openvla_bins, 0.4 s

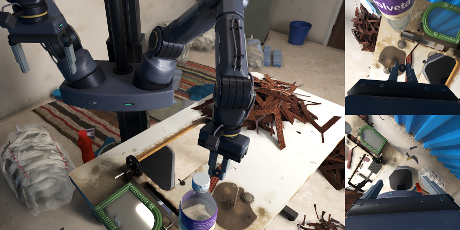R -309 -118 665, 0 80 60, -100 -3 3, 110. L 115 146 682, -6 86 50, -82 -33 47, 20. Camera 1422, 0 -80 -60

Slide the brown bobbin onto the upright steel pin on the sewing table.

128 128 128 128 128 128 255 168 148 136 105 110 140 22
